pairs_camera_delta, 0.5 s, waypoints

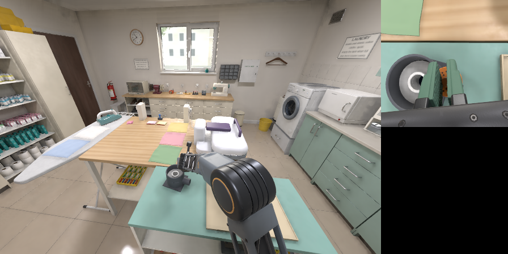R -25 213 757, -3 28 96, 100 -3 4, 11. Base. Camera 707, 0 -88 -48

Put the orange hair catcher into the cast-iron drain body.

position x=-12 y=+0 z=+0 rotation rx=+0.0 ry=-0.5 rz=-0.2 grip=-10 | base forward=+0 left=+0 turn_left=-0.1
